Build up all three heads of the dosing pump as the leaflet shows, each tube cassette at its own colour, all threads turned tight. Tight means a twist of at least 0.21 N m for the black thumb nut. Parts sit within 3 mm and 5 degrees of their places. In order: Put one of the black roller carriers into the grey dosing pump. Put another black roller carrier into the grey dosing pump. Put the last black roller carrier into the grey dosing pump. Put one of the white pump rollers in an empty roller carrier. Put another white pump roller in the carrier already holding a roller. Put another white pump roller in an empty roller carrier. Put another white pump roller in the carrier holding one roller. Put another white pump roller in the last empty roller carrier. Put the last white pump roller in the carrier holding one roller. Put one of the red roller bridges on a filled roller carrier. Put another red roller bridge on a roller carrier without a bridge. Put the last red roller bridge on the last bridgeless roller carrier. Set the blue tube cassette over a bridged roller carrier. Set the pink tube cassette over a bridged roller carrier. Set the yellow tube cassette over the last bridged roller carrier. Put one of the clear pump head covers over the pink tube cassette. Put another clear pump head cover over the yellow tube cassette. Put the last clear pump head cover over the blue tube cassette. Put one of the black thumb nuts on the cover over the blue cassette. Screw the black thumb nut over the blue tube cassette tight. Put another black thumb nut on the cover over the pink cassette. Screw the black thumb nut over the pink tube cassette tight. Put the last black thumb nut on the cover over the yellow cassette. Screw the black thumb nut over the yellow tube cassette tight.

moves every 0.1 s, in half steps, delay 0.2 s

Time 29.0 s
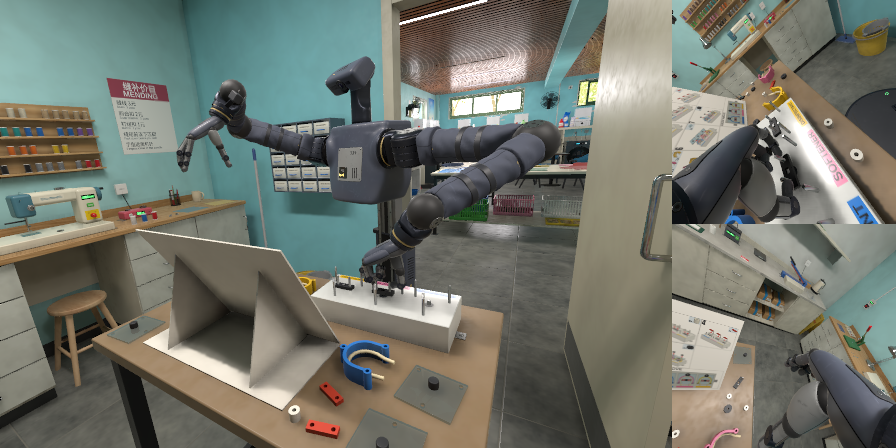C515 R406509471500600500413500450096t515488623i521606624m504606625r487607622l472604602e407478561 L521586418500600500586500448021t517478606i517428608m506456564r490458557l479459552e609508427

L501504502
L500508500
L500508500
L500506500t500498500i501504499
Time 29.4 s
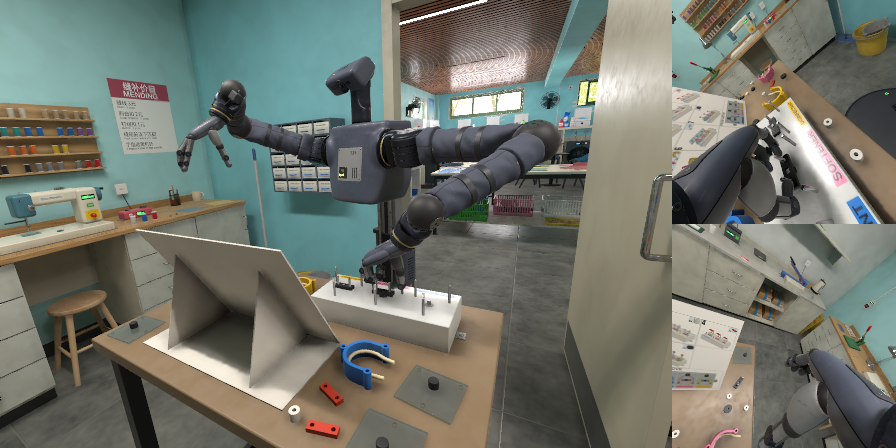C515 R406509471500600500413500450096t515488623i521606624m504606625r487607622l472604602e407478561 L521587418500600500586500448021t517478606i517428608m506456564r490458557l479459552e608508426

Lt500499500i500501500
Lt500501500i500499500
Lt500502500i500498500
Lt499504500i499497500
Lt499504500i500496500
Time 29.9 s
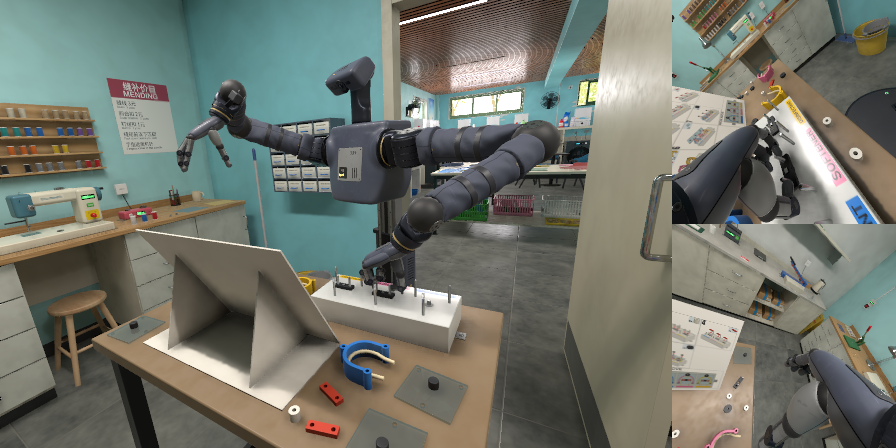C515 R406509472500600500413500450096t515488623i521606624m504606625r487607622l472604602e407478561 L521587419500600500586500448023t517479606i517427608m506456564r490458557l479459552e608508426

Lm500500501
Lt500501500i500498500m500501505r500502503l500501502
Lm500500506r500503504l501503503
L500496500m500500506r500502507l500501505
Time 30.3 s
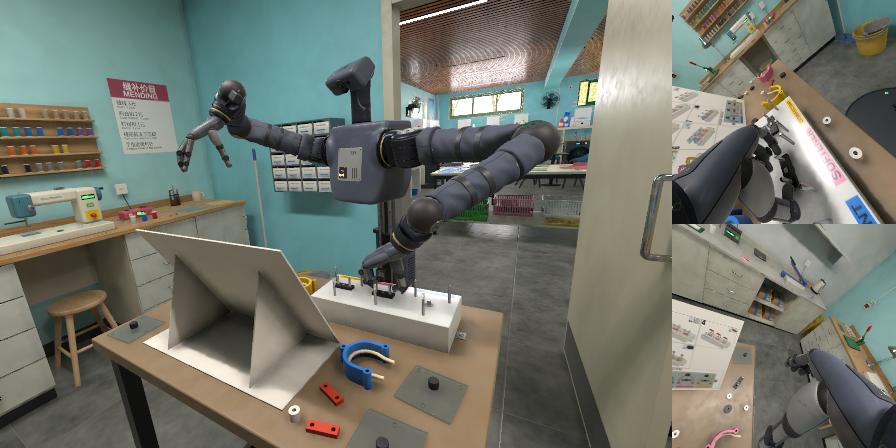C515 R406509471500600500413500450096t515488623i521606624m504606625r487607622l472604602e407478561 L521588418500600500586500448029t516483607i516423608m506456565r490458557l479459552e608508426

L500492500t500501501m500500505l500501504
L498480501i500499500
L495466503t500501500m500500503r500500502l500500502
L481454511l501500502
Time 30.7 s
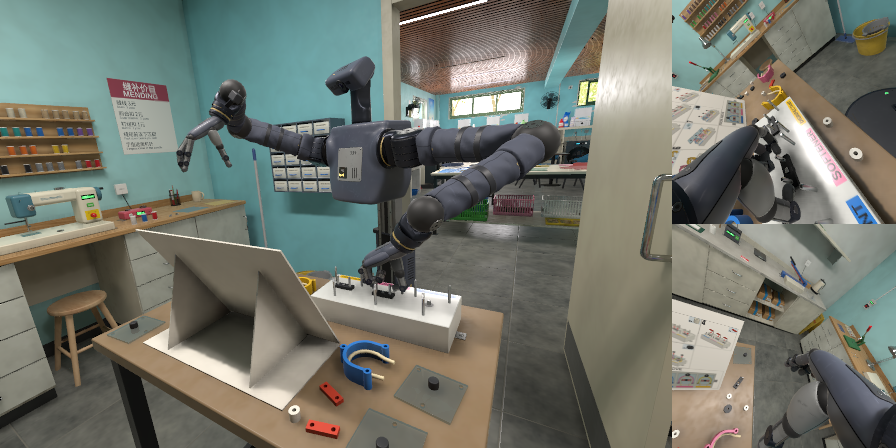C515 R406509471500600500413500450096t515488623i521606624m504606625r487607622l472604602e407478561 L521586418500600500586500448029t516483607i516423608m506456572r490460564l478461557e609508427

L461448521m500500501
L435458535
L415472544
L405488547
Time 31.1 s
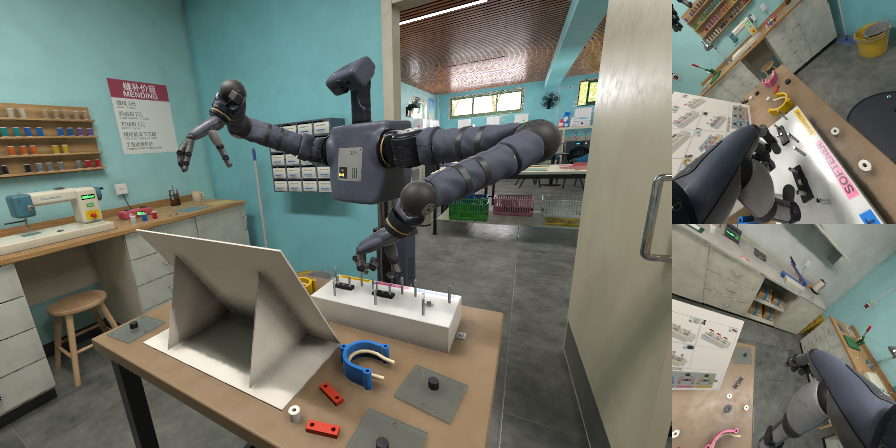C515 R407509472500600500413500450096t515488623i521606624m504606625r487607622l472604602e407478561 L515577422500600500586500448030t516484607i516422608m506456574r490460566l479461559e606508424

Re500500500 L403498548e419510451
L404504550e408506452
L404506550e406508458
L405512547e398510464
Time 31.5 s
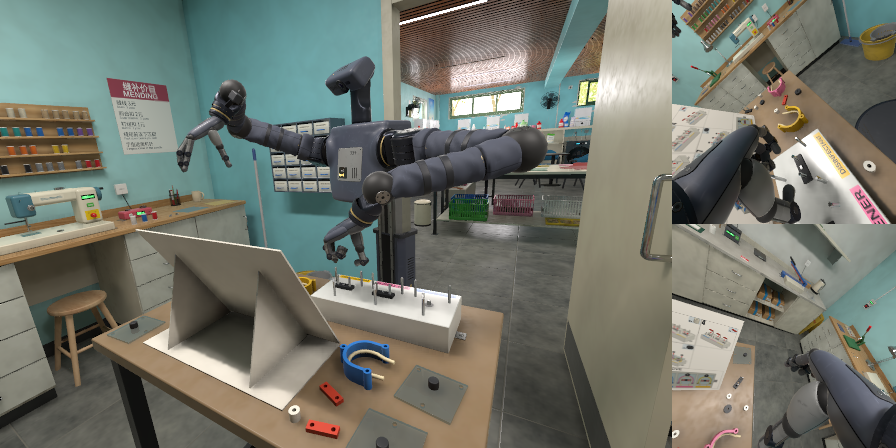C515 R406509471500600500413500450096t515488623i521606624m504606625r487607622l472604602e407478561 L495575432501600500586499448030t516484607i516422608m506456574r490460566l479461560e588511414

L403512544501498502500
L401512540501488502500
L399512537499478503500
L399512532498472501500
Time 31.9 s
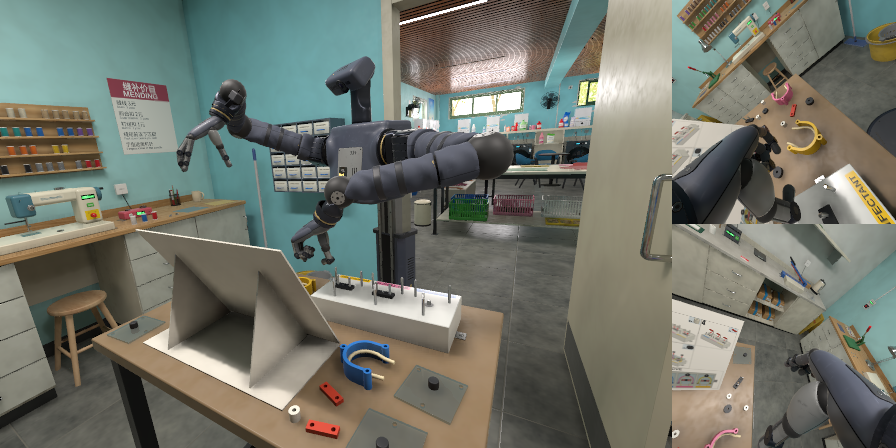C515 R406509471500600500413500450096t515488623i521606624m504606625r487607622l472604602e407478561 L474577442501600501586499449030t516484607i516422608m506456574r490460566l479461560e566513407

L397512529498466501500
L396512523499464503500
L394512519499464503500e396514518
L395514512500464500500
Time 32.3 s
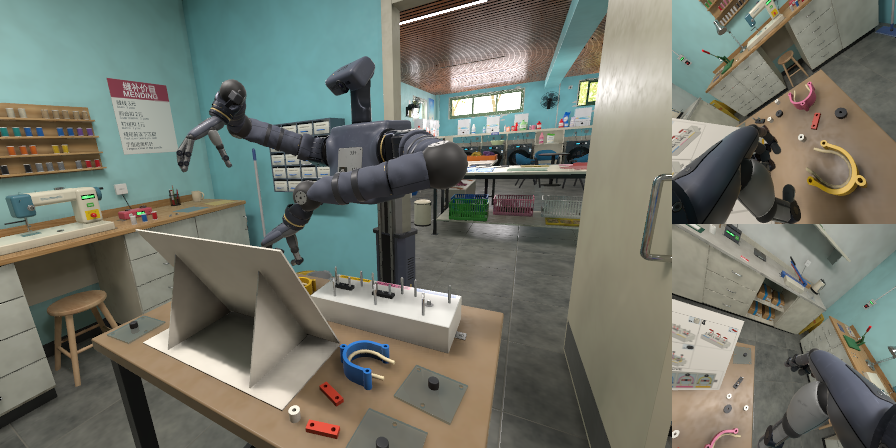C515 R406509472500600500413500450096t515488623i521606624m504606625r487607622l472604602e407478561 L449580449501600500596499472030t516484607i516422608m506456574r490460566l479461560e543517408

L395512507498464501500
L393512504499464503500
L394512501499464503500
L394512498498464501500
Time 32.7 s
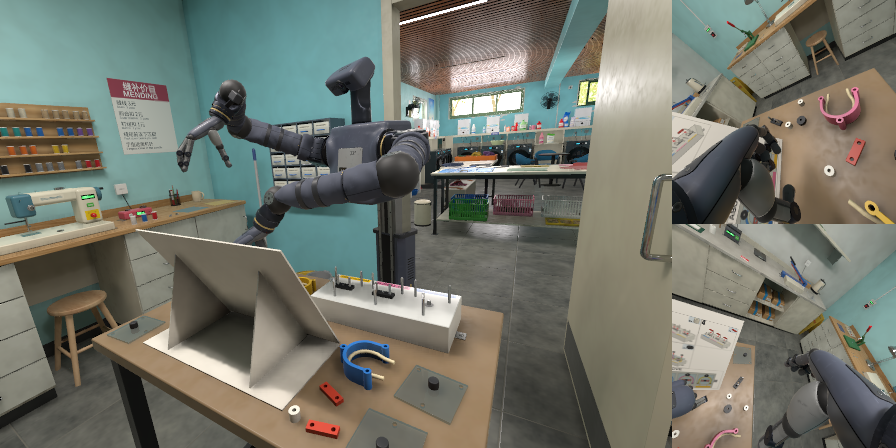C515 R406509471500600500413500450096t515488623i521606624m504606625r487607622l472604602e407478561 L426583451501600501600499498030t516484607i516422608m506456574r490460566l479461560e521520415

L395514496498464501500e408510561
L395514496498464501500
L397514495498466501500
L409520497498470501500
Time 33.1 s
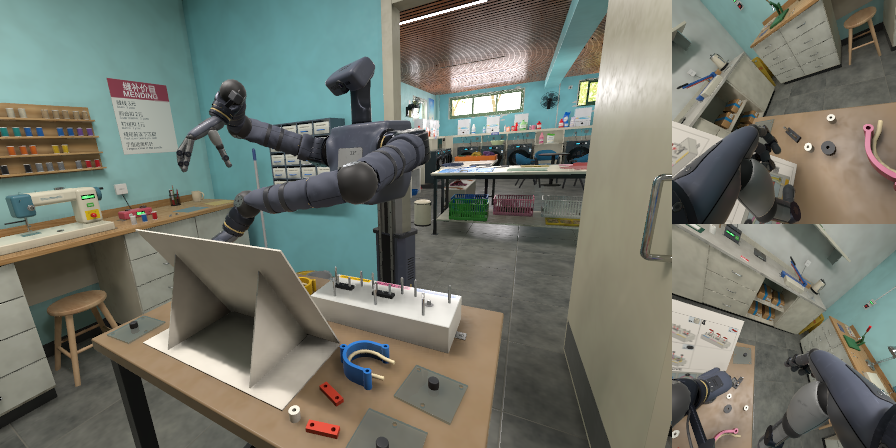C515 R406509471500600500413500450096t515488623i521606624m504606625r487607622l472604602e407478561 L406585451500600501598499521030t516484607i516422608m506456574r490460566l479461560e501523428

L426524495498474501500
L451524495498480501500
L475524496498486501500
L490516494498492501500
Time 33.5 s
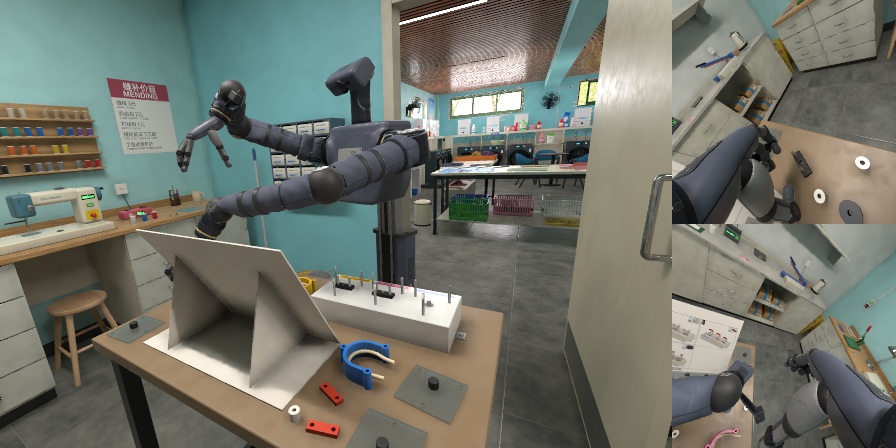C515 R406509472500600500413500450096t515488623i521606624m504606625r487607622l472604602e407478561 L388589451501600501592499540030t516484607i516422608m506456574r490460566l479461560e487527445

hold
hold
hold
L497518499
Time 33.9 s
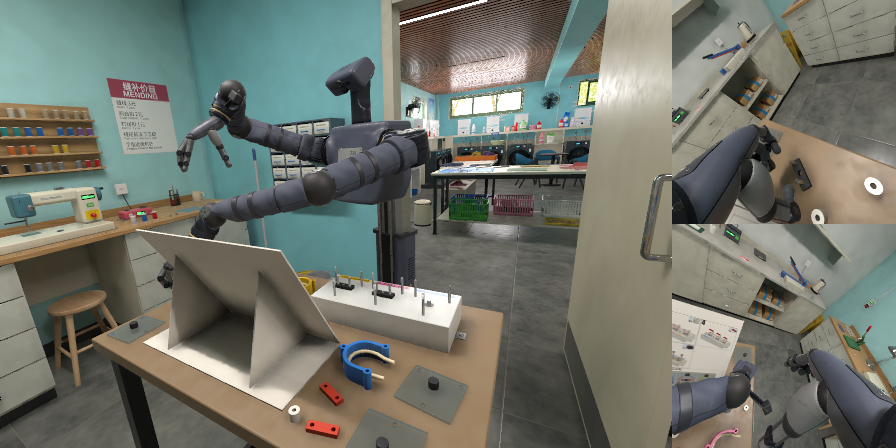C515 R406509471500600500413500450096t515488623i521606624m504606625r487607622l472604602e407478561 L385592451500600500590500545030t516484607i516422608m506456574r490460566l479461560e486528448

L494536501
L496542500
L497536499
L502530499
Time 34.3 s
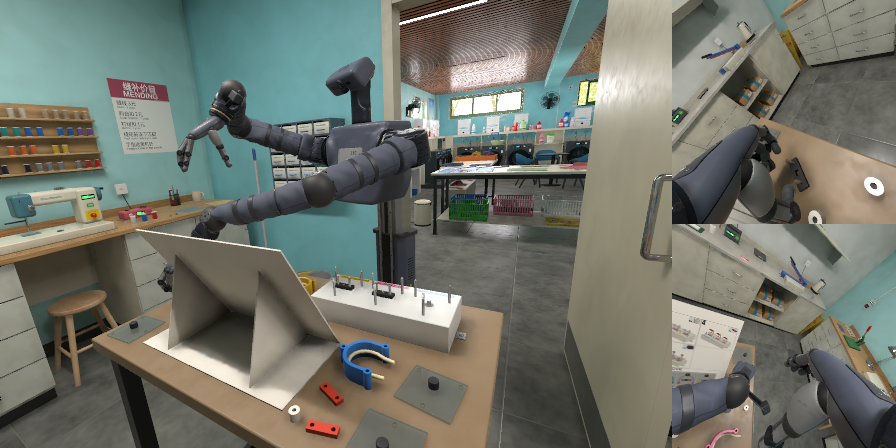C515 R406509472500600500413500450096t515488623i521606624m504606625r487607622l472604602e407478561 L385597451500600500590500544030t516484607i516422608m506456574r490460566l479461560e485531452

L502520499501498502500
hold
L500502500500500500500
hold
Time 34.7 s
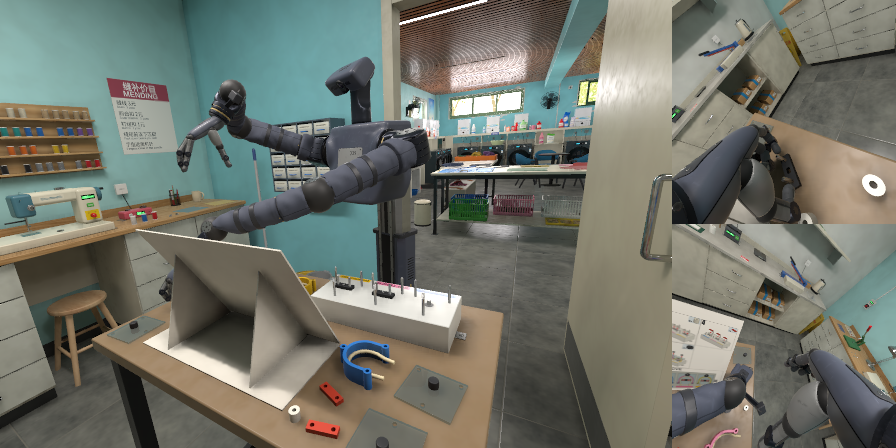C515 R406509472500600500413500450096t515488623i521606624m504606625r487607622l472604602e407478561 L385603451500600501589500545030t516484607i516422608m506456574r490460566l479461560e485534454

Lt501495500i500504500
hold
Li500505500
Lt500497500i500505500
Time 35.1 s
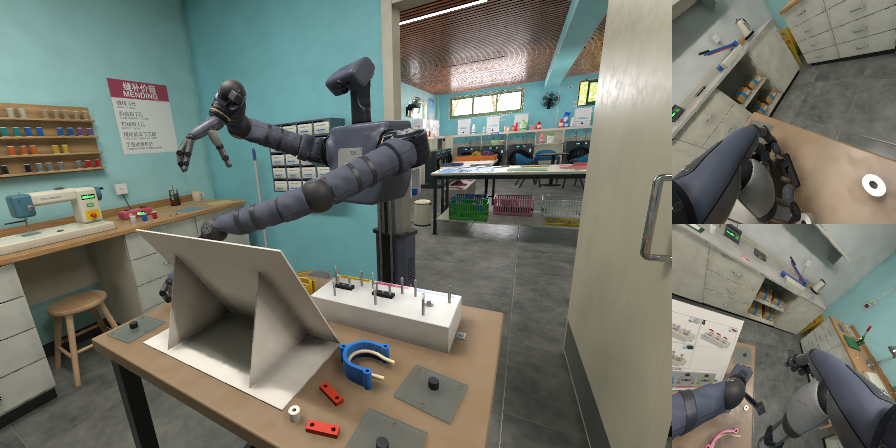C515 R406509472500600500413500450096t515488623i521606624m504606625r487607622l472604602e407478561 L385603451500600500589500545027t516482607i516424608m506456574r490460566l479461560e484533454

Li501505500
Lt499501499i500501499
Lt500498498i501503498m500500497r500499498l500499498
Lr500500497l501500497
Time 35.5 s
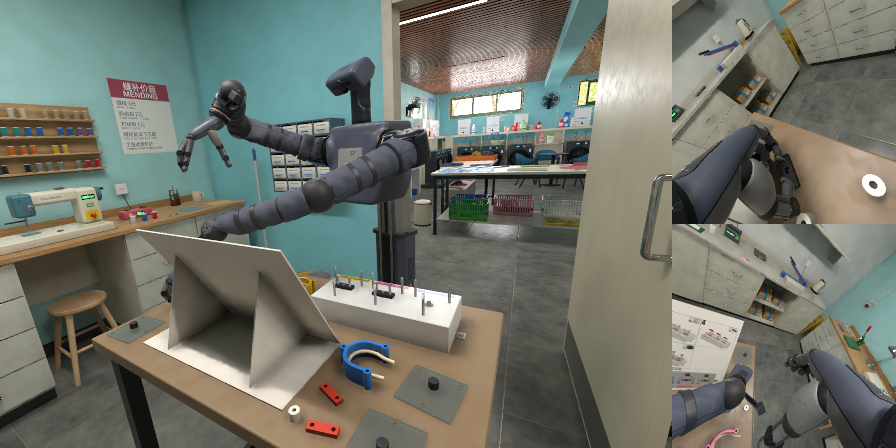C515 R406509472500600500413500450096t515488623i521606624m504606625r487607622l472604602e407478561 L385603451500600500589500545022t516479607i517428608m506456574r490460566l479461560e484533454

L500492500t501496499m500500497
L500482500i500504500m500500497r500500497l501500498
L504464500t500497500m500500497r500500497l500500498e505476477
L513446500m500500497l500500498e512466459
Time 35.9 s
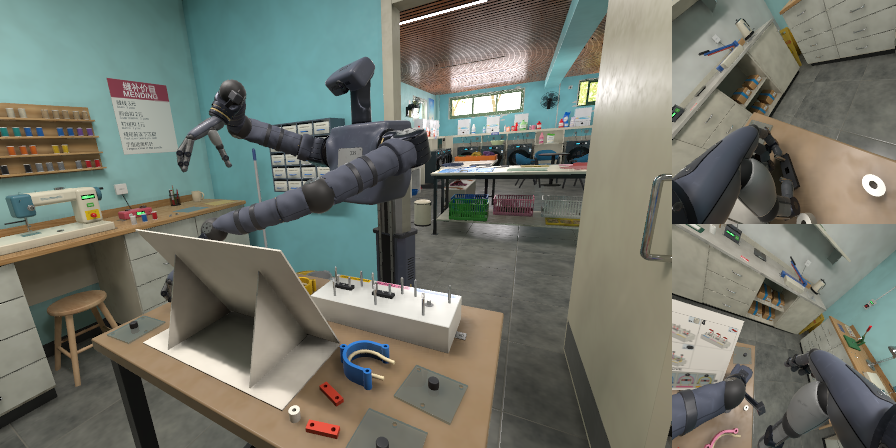C515 R406509472500600500413500450096t515488623i521606624m504606625r487607622l472604602e407478561 L384601451500600500589500545022t517479606i517428607m506456571r490460563l479461557e485533453

L530430497m500500497r500500497l500500498e527460437
L554424495e546460418
L578430492i501504498m500500497r500499498l500499498e562462409
L597446490e570466412
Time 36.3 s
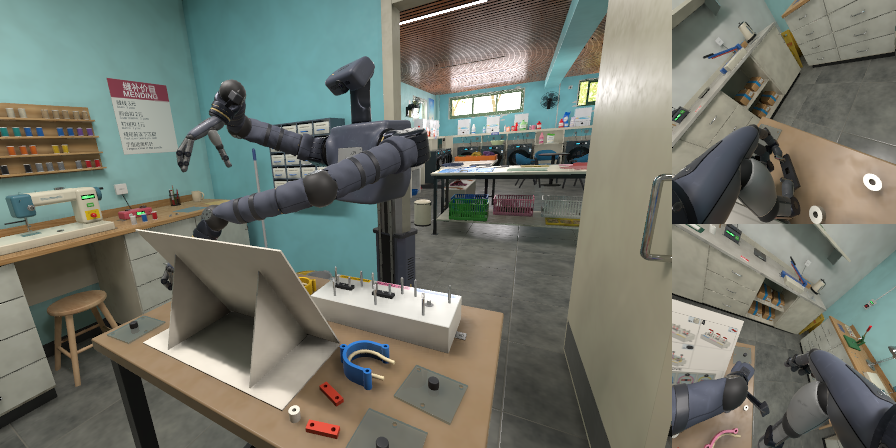C515 R406510472500600500413500450096t515488623i521606624m504606625r487607622l472604602e407478561 L391587450500600500589500545022t517479607i517428608m506456567r490460559l479461554e490525440

L607462492
L613474493m500499499r500499499l500499499
L613482493
L613490491
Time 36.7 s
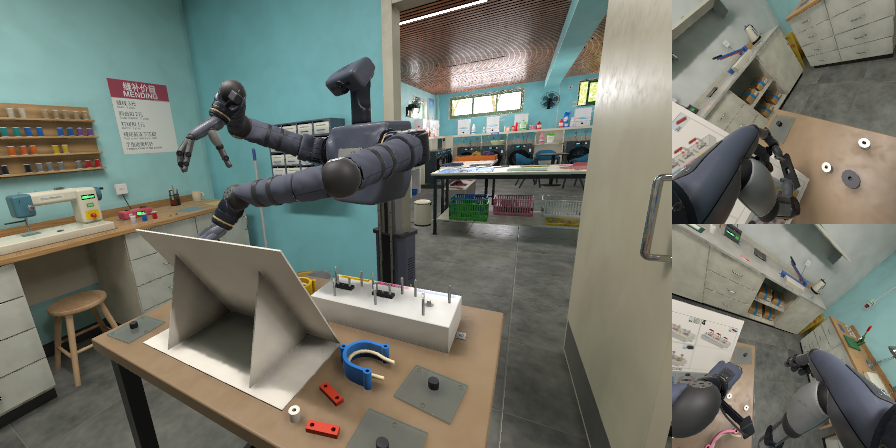C515 R406509471500600500413500450096t515488623i521606624m504606625r487607622l472604602e407478561 L413578449499600500589501545022t517479607i517429607m506456565r490459558l478460553e507519423

L614494488e589492454
L616496487e595488457
L615498485502506499500e601488463
L614500483501514497500
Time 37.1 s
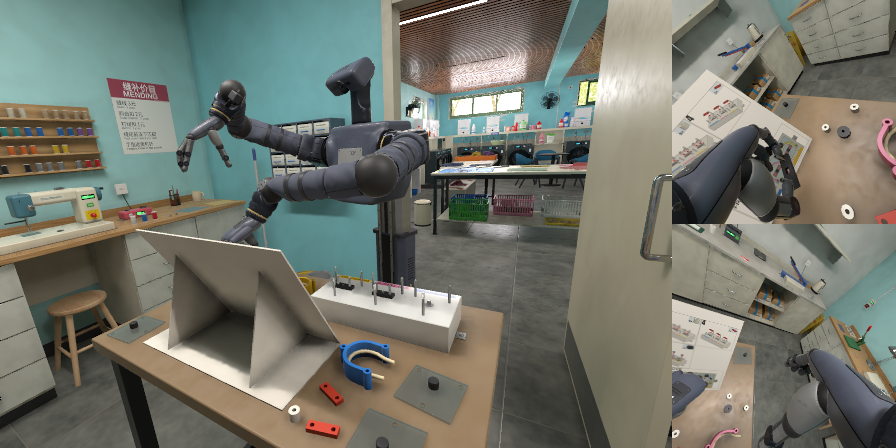C515 R406509471500600500413500450096t515488623i521606624m504606625r487607622l472604602e407477561 L434576447499600500589501545022t517479607i517429607m506455564r490459558l478459552e526518412

L613496477501522497500
L614496474501528497500
L613498473502532499500
L611498469502532499500e644476513
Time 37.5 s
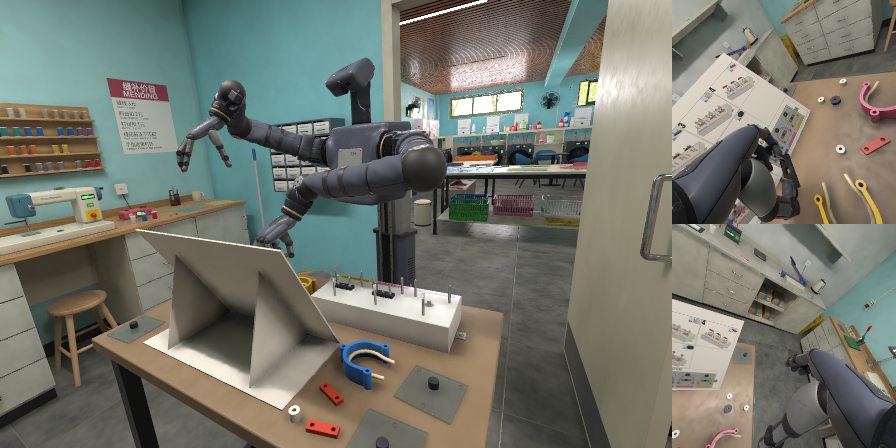C515 R406509471500600500413500450096t515488623i521606624m504606625r487607622l472604602e407478561 L461575442500600500595500532022t517479607i517429607m506455564r490459558l478459552e553515407

L608498464499530498500
L606498460499530498500
L607498458502532499500t501496499i500504499r500499500
L605496454502530499500
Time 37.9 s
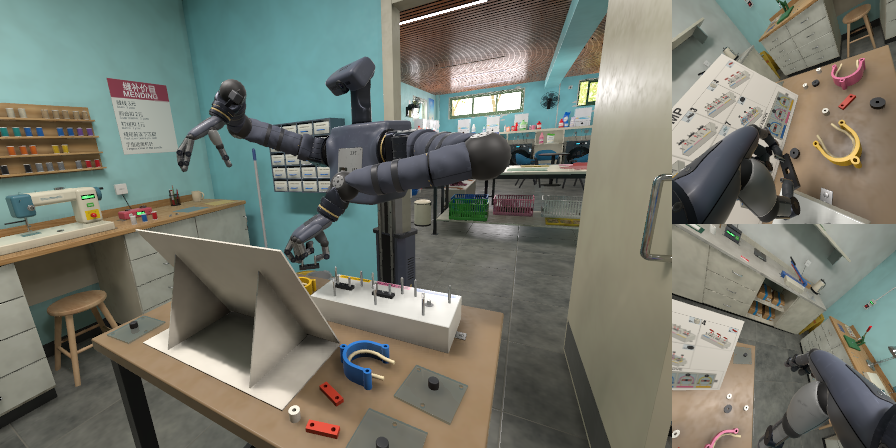C515 R406509471500600500413500450096t515488623i521606624m504606625r487607622l472604602e407478561 L485575435500600500600500509022t517479607i517429607m506455564r490459558l478459552e584511412

L603496451500530500500
L604498448501530497500
L601498447501532497500
L600498445500532500500
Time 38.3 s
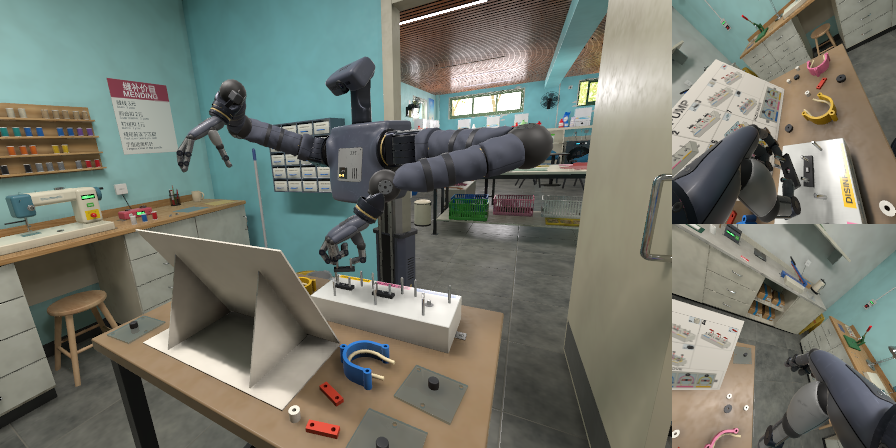C515 R406509471500600500413500450096t515488623i521606624m504606625r487607622l472604602e407478561 L504574426500600500599500489022t517479607i517429607m506455564r490458558l478459552e608509426

L600496445500532500500e546500548
L600496445502532499500e534506538
Re500502500 L593498449502530499500e523508529
L584504454501526497500
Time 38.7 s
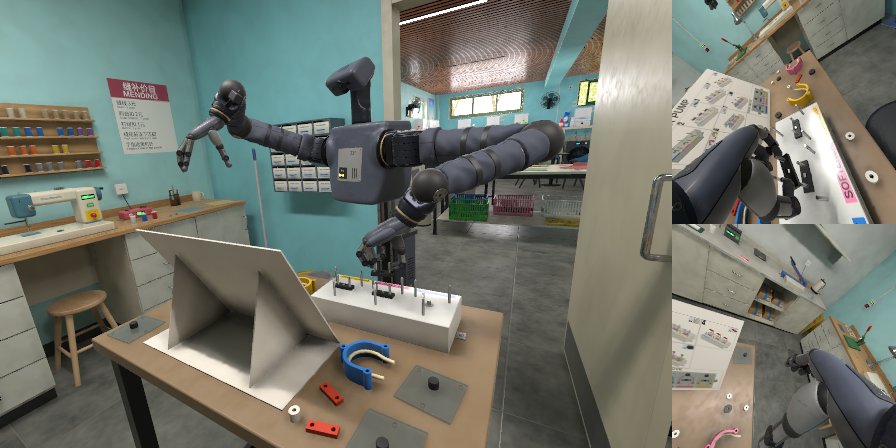C515 R406510472500600500413500450096t515488623i521606624m504606625r487607622l472604602e407478561 L528573413499600500593501465022t517479607i517429607m506455564r490458558l478459552e618509437

L567510464501520497500
L544514476501516497500
L523514488499510498500
L509508495
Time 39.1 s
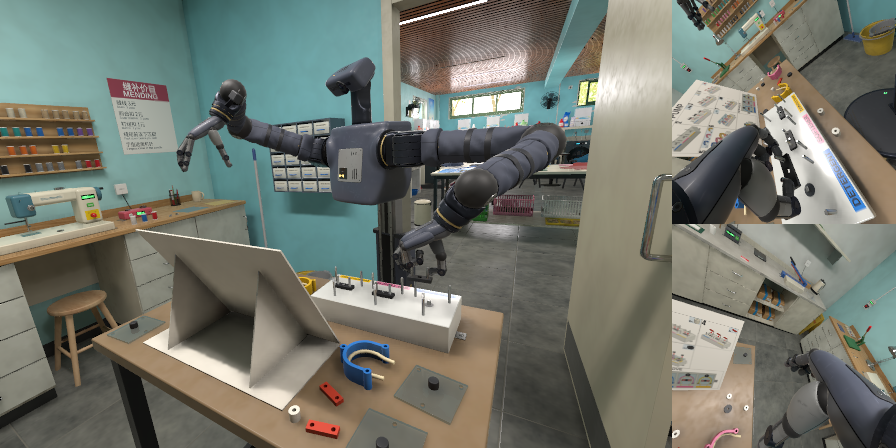C515 R406509471500600500413500450096t515488623i521606624m504606625r487607622l472604602e407478561 L542575406499600501588501452022t517479607i517429607m506455564r490458558l478459552e620509439

hold
hold
hold
L500514500499502498500
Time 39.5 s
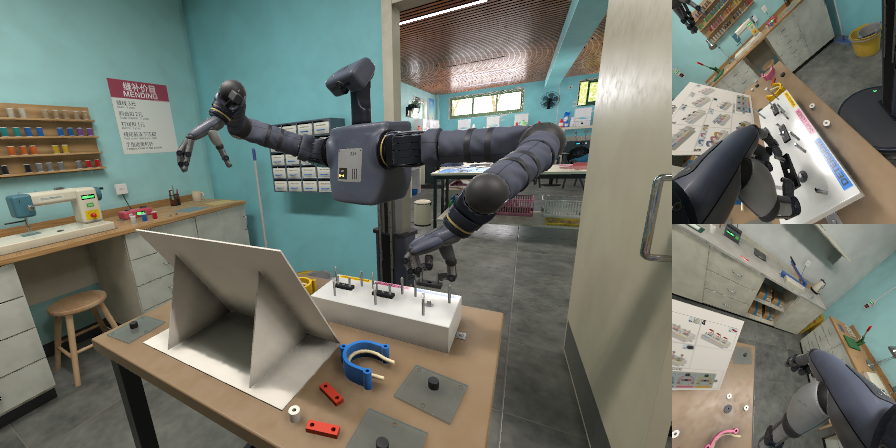C515 R406509471500600500413500450096t515488623i521606624m504606625r487607622l472604602e407478561 L544576405500600500586500449022t517479607i517429607m506455564r490458558l478459552e620509439

L500530500
L500534500500502500500
L500530500
L500522500
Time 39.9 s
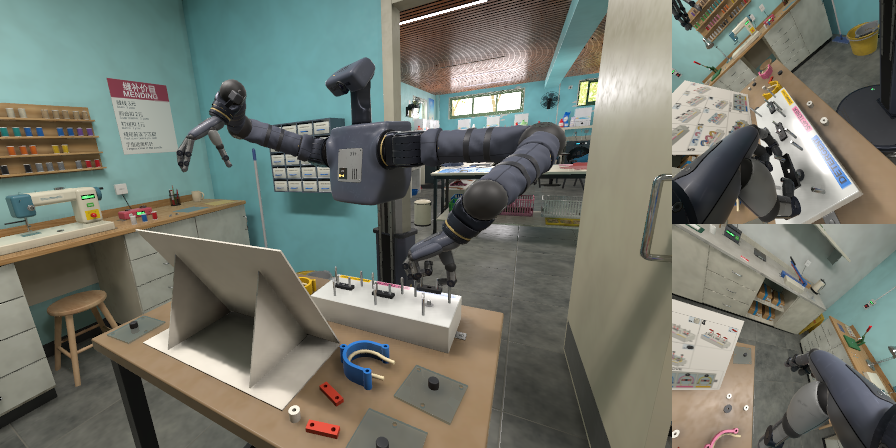C515 R406509471500600500413500450096t515488623i521606624m504606625r487607622l472604602e407478561 L544582405500600500585500448022t517479607i517429607m506455564r490458558l478459552e619509438

L498516501
L498512501
L500510500
hold
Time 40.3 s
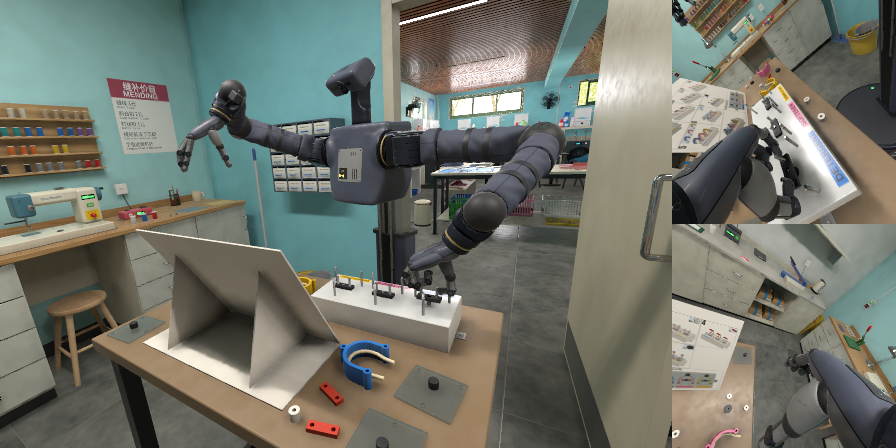C515 R406509471500600500413500450096t515488623i521606624m504606625r487607622l472604602e407478561 L544585405500600500585500448022t517479607i517429607m506455564r490458558l478459552e618509436

L500502500
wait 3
Rr500499500
Ri501500500m501500500r500480501l501492504
Ri502500500m502500500r501448487l503463506
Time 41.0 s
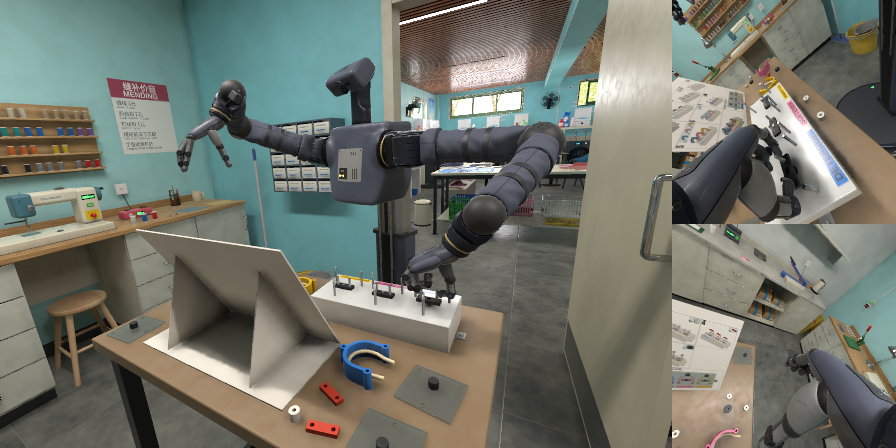C515 R406509471500600500413500450096t515488623i521606624m504606625r487606622l472604602e407478561 L544586404500600500585500448022t517479607i517429607m506455564r490458558l478459552e618509436

Rr502437457l507439486
Ri502500500r502457447l506445457
Rr502485460l504473453
Rr501498486l501496471
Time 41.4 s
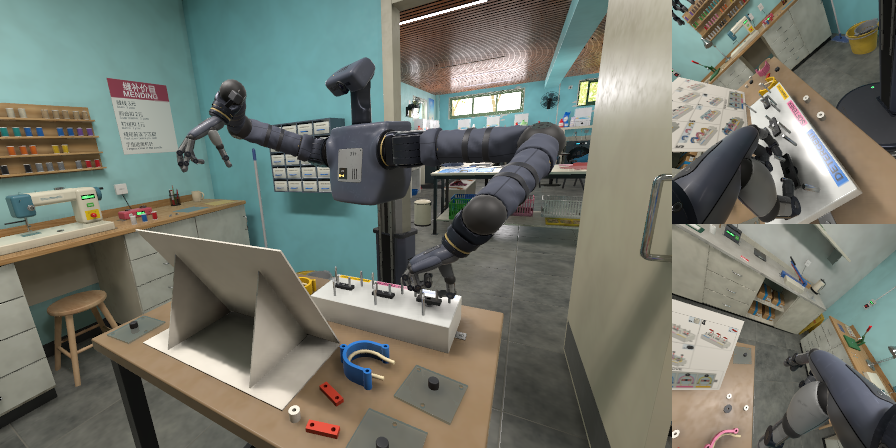C515 R406509471500600500413500450096t515488623i523605624m506606625r489540576l479538578e407478561 L544586404500600500585500448022t517479607i517429607m506455564r490458558l478459552e618509436

Rr500500498l500501491
Rr500500497l501500497
Rr500500498 L501504502
Rr500500498l500500499 L501508502
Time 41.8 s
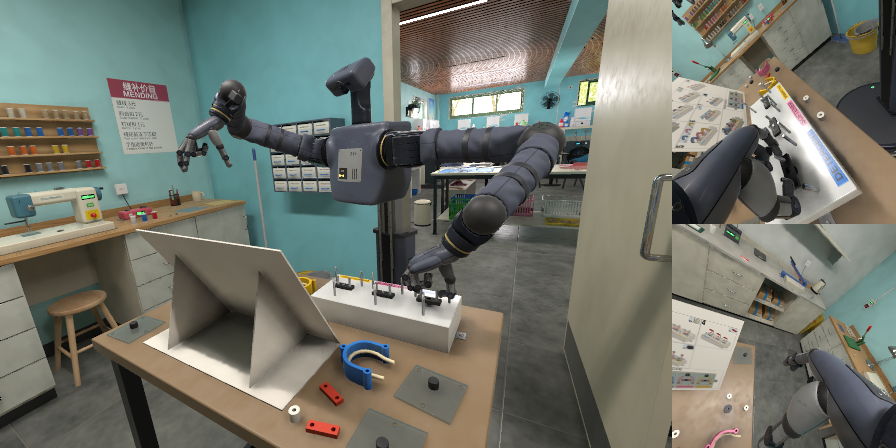C515 R406509471500600500413500450096t515488623i524605624m506606625r490540569l479539561e407478561 L544586404500600500585500448022t517479607i517429607m506455564r490458558l478459552e618509436

Rr500500499 L500508500
L500506500t499497499i500503500
Lt500499500i500501500
Lt500501500i500499500
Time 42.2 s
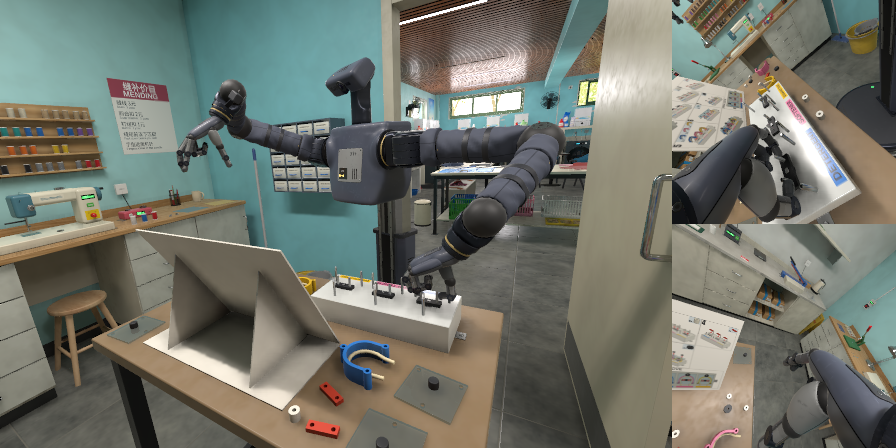C515 R406509471500600500413500450096t515488623i524605624m506606625r490540567l479539560e407478561 L544587405500600500585500448022t517479607i517428608m506455564r490458558l478459552e618509436

Lt500503500i500498499
Lt500504500i500497500
Lt499504500i500497500
Li499497500m500501502r500500502l500500502
Lt499501500m500501505r500500503
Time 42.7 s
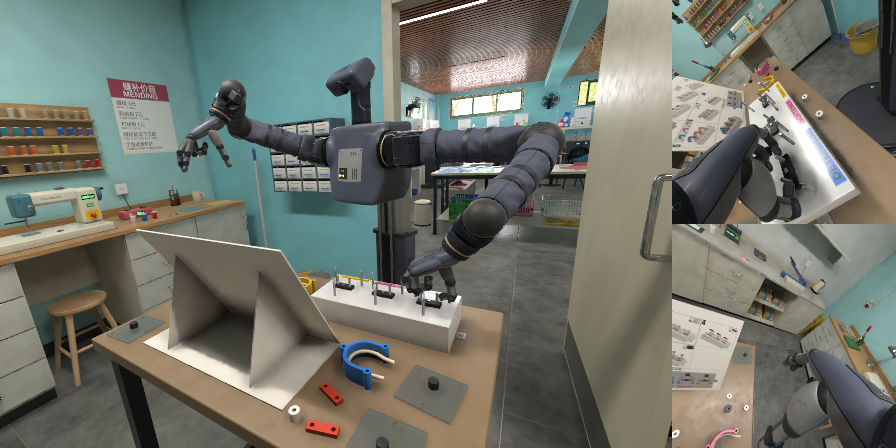C515 R406509471500600500413500450096t515488623i524605624m506606625r490540567l479539560e407478561 L544588405500600500585500448027t517482607i517426608m506455564r490458558l478459552e618509436

R502502499t500504501i500493501m500496500 Li500499500m500500506r500501504l501502505
R505508493500494500500t500512501i500485501m500488500 L500496500m500500506r500500504
R509516484500486500500t500511501i500486501m500488500 L500492500m500500505l500500503
R514536476500476500500t500513500i500489500m500488500 L500480500500498500500r500500502l500500502
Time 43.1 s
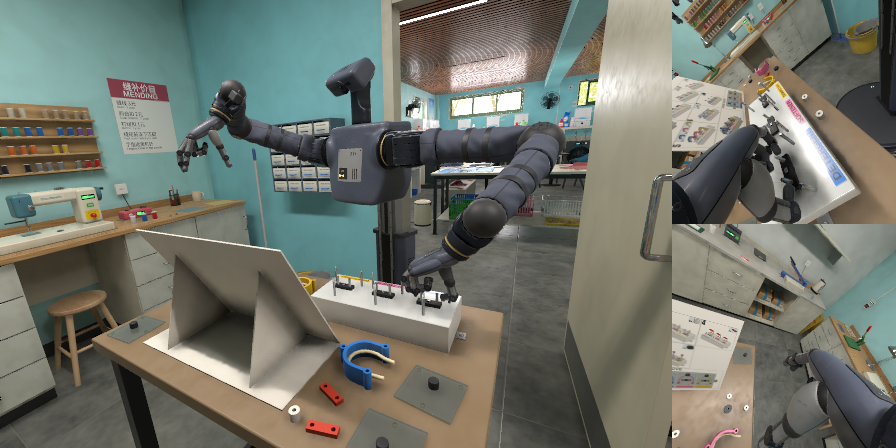C515 R407510471500600500414500450096t515490624i524601625m506604625r490540567l479539560e407479560 L544587405500600500585500448029t516484607i516423608m506456570r490459561l479460556e618509436

R519554472500470500500t500512500i500489500m500488500 L498464501500494500500r499500502l500500502
R519566469500466500500t500513500i500489500m500488500e489532492 L495442498500484500500m500500501
R521568468500464500500t500513500i500489500m500488500e489536492 L490424499500474500500r500501501e524504528
R522570470499464498500t500512500i500488500m500488500e491540491 L485412497500466500500r500501501
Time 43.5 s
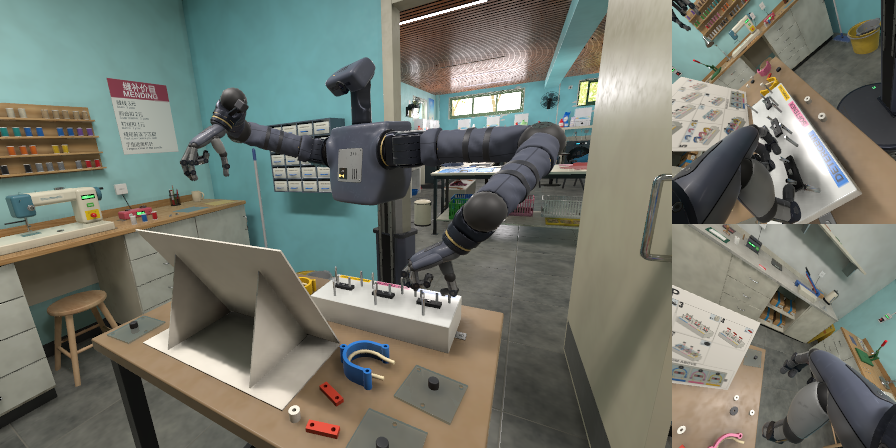C515 R410520465500600501427501432061t515508624i524582626m506586625r490540567l479539560e405484558 L543580404500600500588500453029t516484607i516423608m506456574r490458565l479461559e620508439

R523572471499464498500t500510500i500489500m500488500e492542493 L479404495500462500500
R522572474498464501500t500509500i500494500m501489500 L475400496502462499500r500501501
R524574478498464501500t500502500i500496500m501495500 L469400494503462501500
R525574484500464500500t500503500m500497500 L468402492501462502500
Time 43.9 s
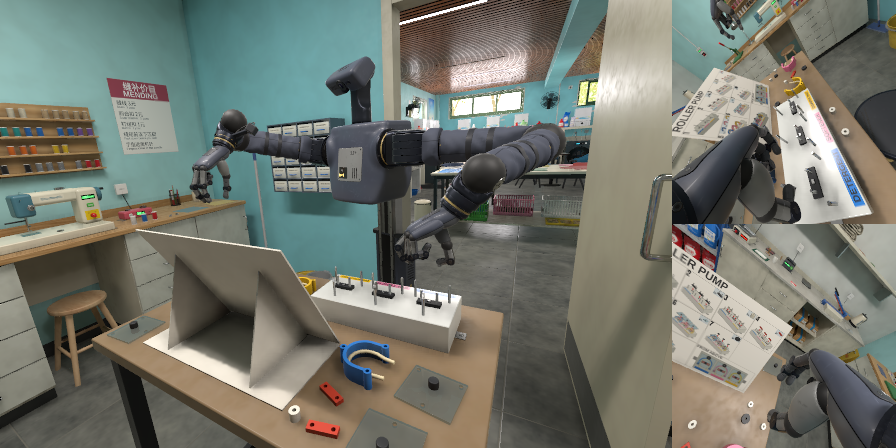C515 R415536458500600501448501415034t515521624i524570626m506571625r490540567l479539560e404493556 L539559403500600500598500478029t516484607i516423608m506456574r490460565l479461559e624509444

R528574489499464498500t500499500 L468402492500462500500
R529574495499464498500t500506499i499496499m500496499r500501498l500500499 L467402493500462500500
R530574502500464500500t500503500i500500499m500499500r500500499l500501500e497538506 L464402492500462500500e476498465
R532572505498464501500t500505499i500498499m500498499r500500499e498534508 L464402492500462500500e468500458
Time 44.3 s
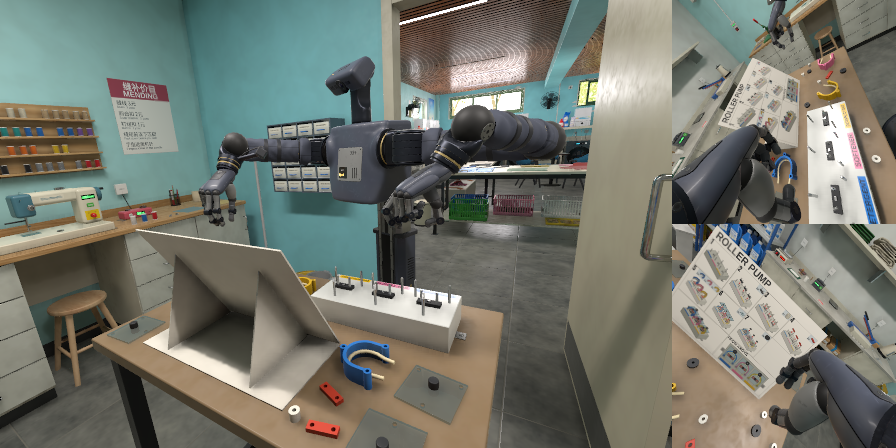C515 R421552456500600501472501404029t515523624i524567626m506568625r490540566l479539559e402503556 L533538402500600500600500506029t516484607i516423608m506456574r490460566l479461559e622507441

R533572510497464499500t500500501i500502500m500501500r500500501l500500501e498536508 L466404491500464500500e461496453
R533570514499464498500t500499500m500501500 L468412492500466500500e456492453
R535570518500466500500 L472426495500470500500
R535570518500466500500 L477448496500478500500
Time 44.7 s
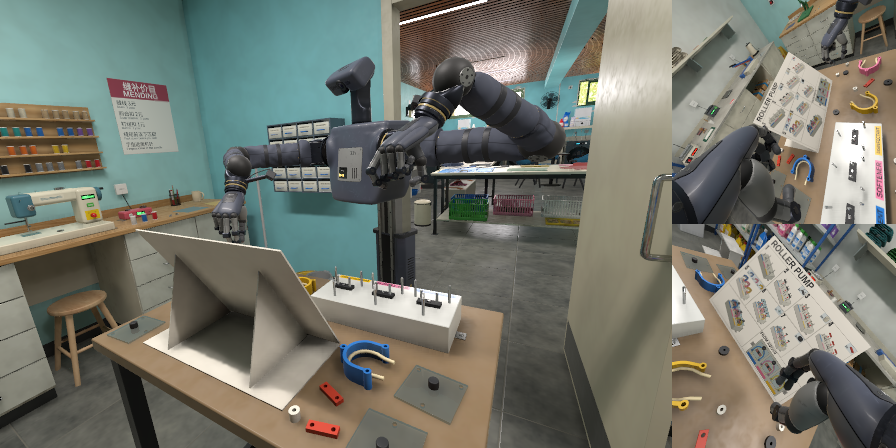C515 R428567458500600500499500400026t515526624i523567625m506567625r490540566l478539560e402511557 L525518400500600500595500532029t516484607i516423608m506456574r490460566l479461559e614507432

R534572516500464500500 L482470496501486502500
R530568513500466500500 L492486498501492502500
R527562512500468500500
R516550509499476498500 L500500500
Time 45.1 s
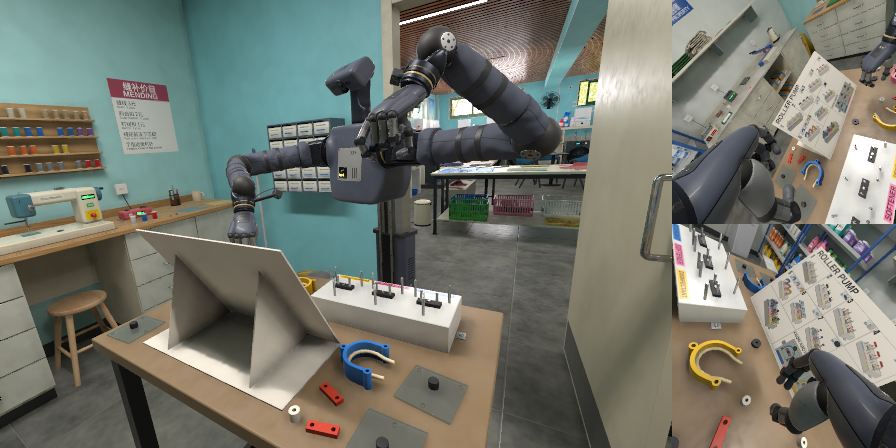C515 R435581461499600500522500402027t515526624i523568625m506567625r490540566l478539560e403519558 L522510399499600500590500543029t516484607i516423608m506456574r490460566l479461559e608505426

R507536505499484498500
R504518503500492500500
R501506502
hold
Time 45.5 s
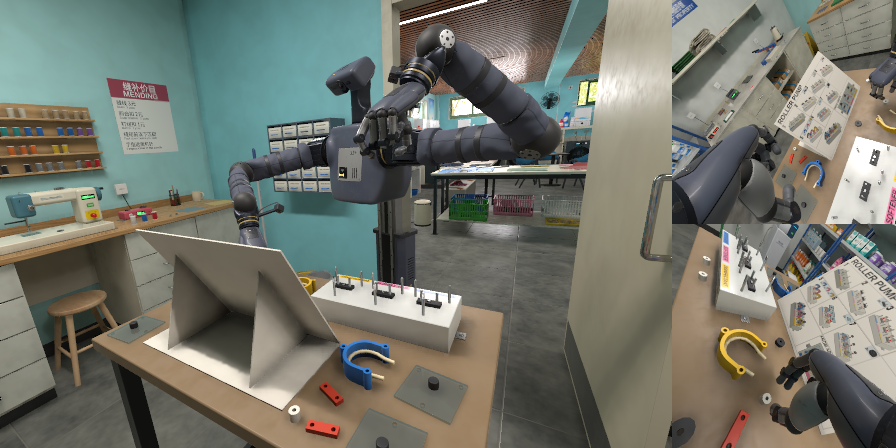C515 R438591462500600500537500407027t515525624i523568625m506567625r490540566l478539560e404524557 L522510399499600500590501544029t516484607i516423608m506456574r490460566l479461559e608505426

hold
hold
R499518498
R498538496500498500500
R501546497e506516490
